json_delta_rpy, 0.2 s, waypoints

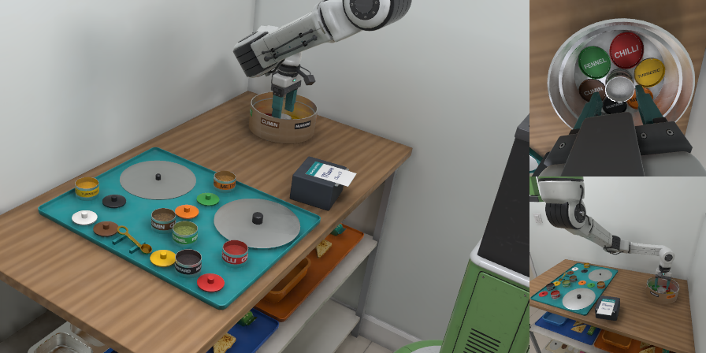R 724 -353 66, 0 0 -100, 0 -100 0, 62. Base. Camera -203 1237 893, 45 -74 -50, -82 -56 10

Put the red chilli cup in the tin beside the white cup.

{"arm": {"position": {"x": -13.8, "y": 30.4, "z": 34.5}, "rotation": {"roll": 0.0, "pitch": 0.0, "yaw": -0.5}, "grip": 0.77}, "base": {"forward": 0.2, "left": -0.2, "turn_left": 0.0}}
